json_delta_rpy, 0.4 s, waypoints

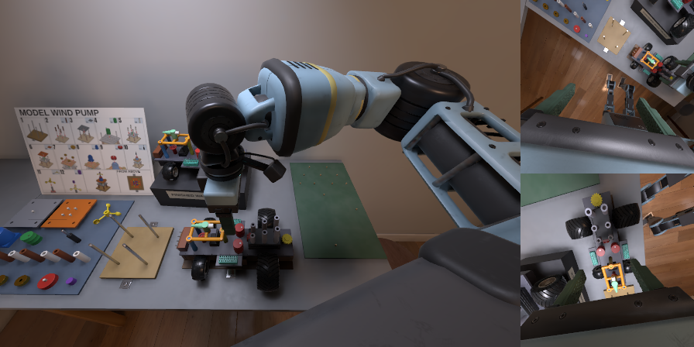R 416 -48 209, 0 0 -100, -94 35 0, 80. L 367 225 464, 0 0 -100, 0 -100 0, 110. Base. Head -20 45. Camera 189 -28 536, 66 -24 -71, -34 -94 0

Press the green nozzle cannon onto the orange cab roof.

{"right": {"position": {"x": -30.9, "y": -93.3, "z": 22.6}, "rotation": {"roll": -0.2, "pitch": 0.2, "yaw": 0.0}}, "left": {"position": {"x": -0.1, "y": -0.3, "z": 0.0}}}
